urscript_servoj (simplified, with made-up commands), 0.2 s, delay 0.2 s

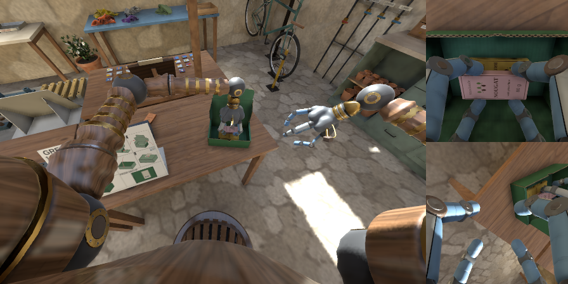R joints 84 83 -91 120 103 -70 2, 566 -334 999, 12 48 -87, 84 42 35, 80, tips 0 -50 179, 50 0 179, 0 50 179, -49 0 179. L joints 19 83 -98 93 83 -82 31, 661 -40 880, -1 0 -100, -72 70 0, 68, tips 0 44 178, 43 1 178, -2 -44 178, -44 -2 177. Torso joints 309. Base. Camera 108 4 1541, 56 6 -83, 10 -99 0
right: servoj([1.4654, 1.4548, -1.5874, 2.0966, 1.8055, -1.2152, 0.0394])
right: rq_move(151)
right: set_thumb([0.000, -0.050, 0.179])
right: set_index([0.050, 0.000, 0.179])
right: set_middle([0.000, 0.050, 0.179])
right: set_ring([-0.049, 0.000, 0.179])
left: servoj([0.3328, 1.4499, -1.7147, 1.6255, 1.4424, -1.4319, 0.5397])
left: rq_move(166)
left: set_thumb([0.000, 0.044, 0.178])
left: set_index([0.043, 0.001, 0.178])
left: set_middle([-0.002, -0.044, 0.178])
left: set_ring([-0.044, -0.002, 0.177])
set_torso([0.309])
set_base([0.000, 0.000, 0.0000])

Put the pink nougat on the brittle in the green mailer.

right: servoj([1.4655, 1.4540, -1.5883, 2.0960, 1.8049, -1.2149, 0.0383])
right: set_thumb([0.000, -0.049, 0.179])
right: set_index([0.049, 0.000, 0.179])
right: set_middle([0.000, 0.049, 0.179])
left: servoj([0.3286, 1.3999, -1.7431, 1.5974, 1.3902, -1.3989, 0.5290])
left: rq_move(186)
left: set_thumb([0.000, 0.034, 0.174])
left: set_index([0.030, -0.010, 0.173])
left: set_middle([0.009, -0.031, 0.174])
left: set_ring([-0.030, 0.009, 0.172])
